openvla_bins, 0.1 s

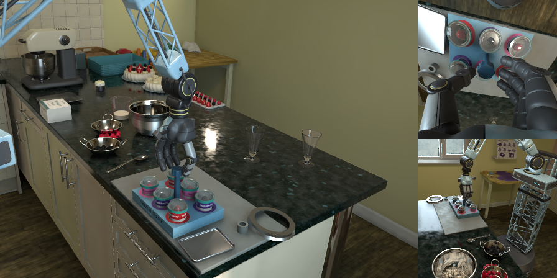R -101 89 1287, -5 91 40, -72 -31 62, 50, tips 0 -38 176, 30 36 178, 0 36 178, -30 35 178. Camera 782, 5 -91 -41

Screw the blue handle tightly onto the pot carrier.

128 128 128 132 89 111 83 128 128 128 128 128 128 128 128 128 128 128 128
